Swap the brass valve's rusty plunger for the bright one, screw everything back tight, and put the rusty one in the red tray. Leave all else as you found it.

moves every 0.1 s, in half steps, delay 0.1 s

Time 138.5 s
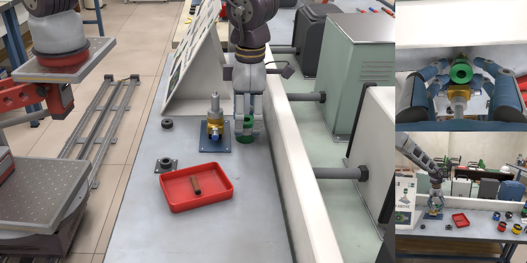C533 R526606418500600500493500400047t518468647i518532647m482532647r482468647e464492467

Rt500505500i500495500m500495500r500505500
hold
Rt500505500i500494500m500494500r500505500
Rt500505500i500494500m500494500r500505500
Rt500505500i500495500m500495500r500505500
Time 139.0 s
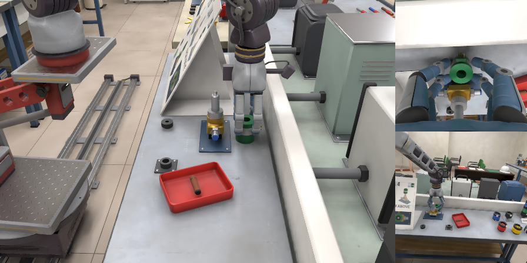C533 R526606418500600500493500400038t518473647i518527647m482527647r482473647e464491467

Rt500505500i500494500m500494500r500505500
Rt500505500i500494500m500494500r500505500
Rt500505500i500494500m500498500r500505500
Rt500501499i500498499m500497499r500502499
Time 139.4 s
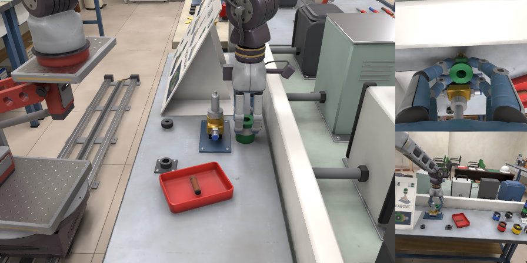C533 R526606418500600500493500400026t518479647i518521647m482522647r482478647e464491467

Rt500505498i500492497m500491497r500508497
Rt500509496i500485494m500484494r500514495
Rt500512496i500483493m500481493r500517494
Ri500484494m500483494
hold
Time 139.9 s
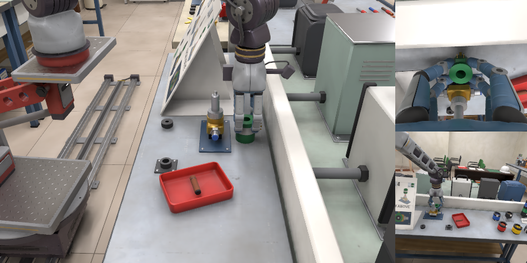C533 R526606418500600500493500400022t518481646i518518646m482519646r482480646e464492467

hold
R500480500
R498460499
R496436500
R491422501
